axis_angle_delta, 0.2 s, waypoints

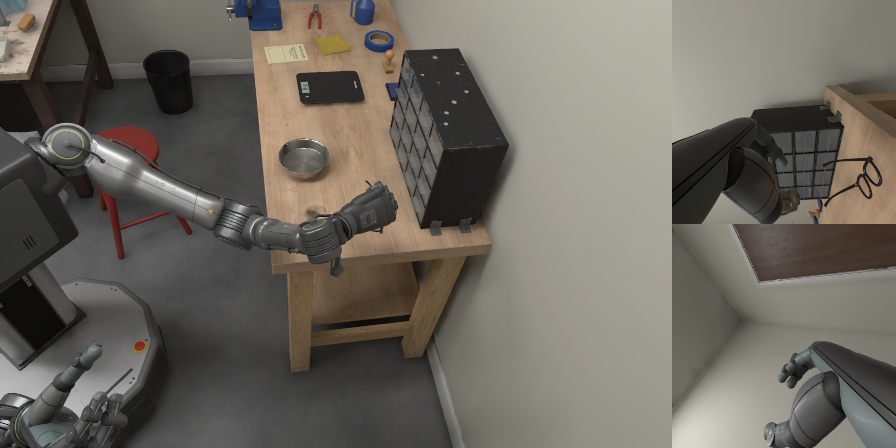R 724 -65 460, 19 75 64, 90 -39 19, 61, tips 18 16 148, 28 94 149, 8 95 149, -12 48 78, -25 47 71. L 718 631 174, -46 75 -47, -74 -62 -26, 22, tips 18 -28 148, 18 -84 149, 7 -52 88, -12 -48 78, -25 -46 71. Camera 1079 -109 1094, -33 53 -78, 81 59 6

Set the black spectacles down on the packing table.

right position: 0.0 0.0 0.0; gripper: 6.1; thumb: 0.0 0.0 0.0; index: 0.0 0.0 0.0; middle: 0.0 0.0 0.0; ring: 0.0 0.0 0.0; little: 0.0 0.0 0.0
left position: -0.7 -1.5 3.4; rotation: -0.94 -0.29 0.20 2.3; gripper: 2.4; thumb: 0.0 0.1 0.0; index: 0.0 -0.1 0.0; middle: 0.0 0.0 -0.1; ring: 0.0 0.0 0.0; little: 0.0 0.0 -0.1
